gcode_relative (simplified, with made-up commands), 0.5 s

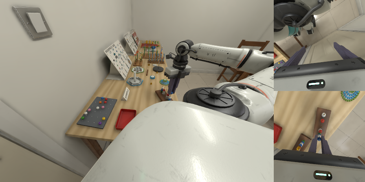R 152 -574 110, 0 0 -100, -66 -75 0, 17. L 195 285 290, 0 0 -100, 0 100 0, 128. Base. Head -60 39. Camera 113 -74 487, 39 -67 -63, -87 -50 0

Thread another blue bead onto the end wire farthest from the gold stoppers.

T1 G91 G1 X-0.2 Y-0.3 Z-22.4 A0.0 B0.0 C0.0 S14.6
